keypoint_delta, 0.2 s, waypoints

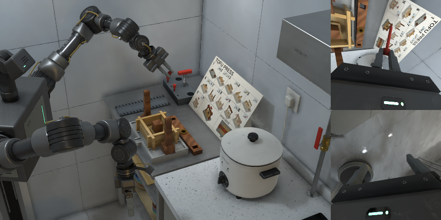R -125 1178 1116, 8 94 -32, 15 -33 -93, 110. L 21 1003 1770, 64 76 7, 65 -59 49, 16. Base. Camera 1316, 0 56 83, 100 0 0

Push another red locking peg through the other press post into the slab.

R500500499 L479508441496504482501497503 B500500500
